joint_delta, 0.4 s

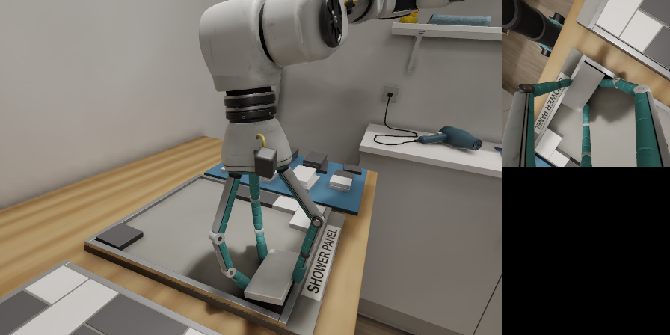R joints 90 34 -108 114 94 -75 80, 448 -71 33, -21 2 -98, 98 -4 -21, 61, tips 0 -40 200, 31 18 199, -31 18 199. Torso joints 463. Base. Camera 373 253 303, 30 -88 -36, -93 -35 8

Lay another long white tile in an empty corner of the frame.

R495497498496495503500498t500500500i500500500m499500500 B500500500
